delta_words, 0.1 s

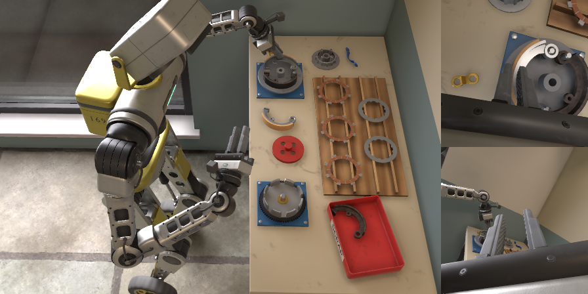R 34 1166 854, 26 -33 91, 67 -62 -41, 27. L 184 1358 1339, 56 83 1, 1 0 -100, 9. Base. Camera 1435, -2 82 57, 100 2 0

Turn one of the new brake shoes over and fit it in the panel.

R right 0 tipaway 0 L down 8 tipaway 0 close 9 B500500500
